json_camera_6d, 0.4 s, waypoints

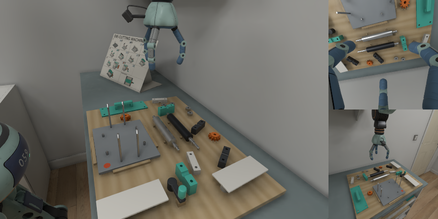R -12 -150 521, -3 87 49, 32 -45 83, 106, tips 0 -64 147, 51 30 147, -51 30 147. Base. Camera 1237, 3 -87 -49
{"arm": {"position": [-0.012, -0.150, 0.521], "rotation": [-0.946, -0.186, 0.266, 0.323, -0.453, 0.831], "gripper": 0.106, "thumb": [0.000, -0.064, 0.147], "index": [0.051, 0.030, 0.147], "middle": [-0.051, 0.030, 0.147]}, "base": [0.000, 0.000, 0.000]}

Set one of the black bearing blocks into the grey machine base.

{"arm": {"position": [0.033, -0.094, 0.551], "rotation": [-0.599, -0.408, 0.689, 0.800, -0.272, 0.535], "gripper": 0.075, "thumb": [0.000, -0.051, 0.146], "index": [0.035, 0.020, 0.146], "middle": [-0.035, 0.020, 0.146]}, "base": [0.000, 0.000, 0.000]}
